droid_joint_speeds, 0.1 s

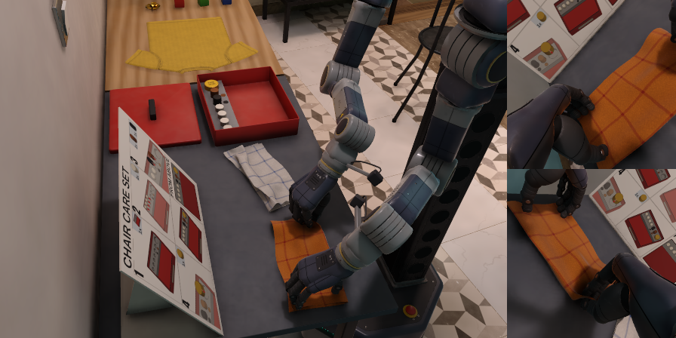R joints -37 22 -38 79 -16 -73 54, 338 186 798, 0 0 -100, 92 40 0, 0, tips 15 33 124, 20 47 124, 5 46 124, -12 47 122, -27 49 109. L joints 12 2 31 100 24 -83 -53, 375 365 799, -10 2 -100, -98 19 10, 60, tips 15 -9 124, 21 -84 125, 4 -83 125, -12 -85 121, -27 -87 109. Torso joints 616. Base. Camera 631 850 1633, -16 -71 -69, -98 20 3

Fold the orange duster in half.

[0.00, 0.00, 0.00, 0.00, 0.00, 0.00, 0.00, 1.00, 0.000, 0.000, 0.000, 0.000, 0.000, 0.000, 0.000, 0.000, 0.000, 0.000, 0.000, 0.000, 0.000, 0.000, 0.000, 0.01, 0.02, 0.01, 0.02, 0.00, -0.04, -0.01, 0.38, 0.004, -0.039, 0.000, 0.000, 0.043, 0.000, 0.001, 0.056, 0.000, 0.000, 0.030, 0.000, -0.003, 0.041, 0.002, -0.001, 0.000, 0.000, 0.00]
